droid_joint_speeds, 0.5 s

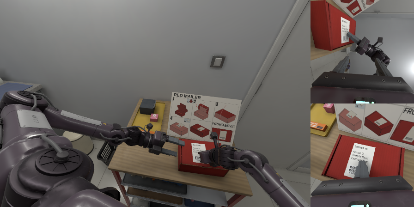R joints 55 15 -73 77 -47 -30 -108, 560 102 947, 36 45 -82, 79 -62 0, 0. L joints 55 90 -99 121 11 24 -33, 429 187 1065, 51 -82 -26, 14 -22 97, 80. Torso joints 847. Base. Head 40 38. Camera 120 57 1571, 60 51 -62, 64 -76 0

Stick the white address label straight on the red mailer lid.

[0.00, 0.09, 0.03, 0.19, -0.08, -0.06, 0.10, 1.00, 0.00, 0.00, 0.00, 0.01, 0.00, -0.01, 0.00, 0.27, 0.000, 0.000, 0.000, 0.000, 0.00, 0.00]
